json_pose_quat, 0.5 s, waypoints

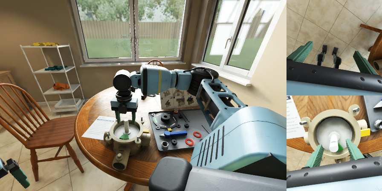R 491 -379 914, 2 -1 -100, -88 -47 -1, 62. L 538 31 927, 0 0 -100, 0 -100 0, 110. Base. Head -56 27. Camera 188 -76 1267, 50 -74 -45, -83 -56 0
{"right": {"position": [0.491, -0.379, 0.914], "rotation": [0.000, -0.857, 0.515, -0.010], "gripper": 0.062}, "left": {"position": [0.538, 0.031, 0.927], "rotation": [0.000, -1.000, 0.000, 0.001], "gripper": 0.110}, "base": [0.000, 0.000, 0.000], "head": [-0.978, 0.471]}

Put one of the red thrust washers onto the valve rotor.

{"right": {"position": [0.422, -0.425, 0.944], "rotation": [0.000, -0.878, 0.479, -0.005]}, "left": {"position": [0.538, 0.030, 0.928], "rotation": [0.000, -1.000, 0.000, 0.000]}, "head": [-0.979, 0.468]}
